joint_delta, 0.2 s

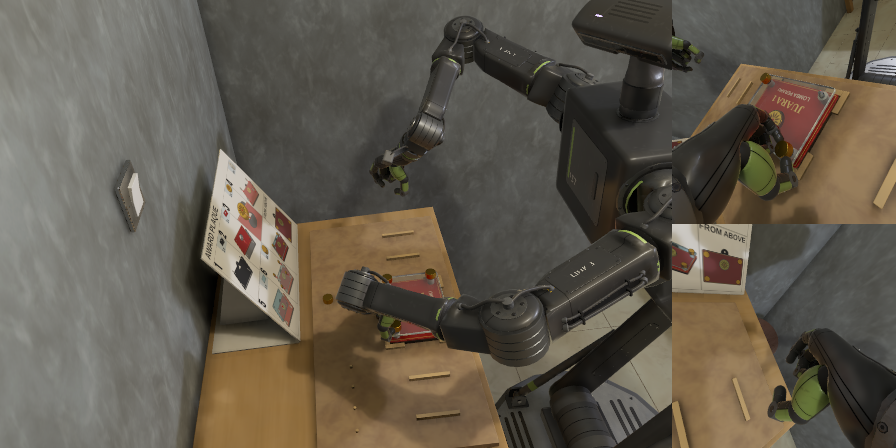R joints 113 55 -125 124 -121 88 -59, 442 -302 129, 1 0 -100, 64 -77 1, 21, tips 17 22 106, 17 72 108, 7 43 74, -10 41 65, -21 39 60. L joints 79 26 -93 69 -58 73 94, 487 73 43, 0 0 -100, 50 87 0, 10, tips 17 -29 106, 18 -65 107, 6 -43 73, -10 -40 65, -21 -39 59. Torso joints 418. Base. Camera 550 970 992, 2 -80 -59, -99 6 -11

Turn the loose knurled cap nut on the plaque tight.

R500500500501500500500500t500500500i500500500m500500499r500500500l500500500 L507390493349494689246490t501496499i501506498m500500497r500500497l501500497 B500500500
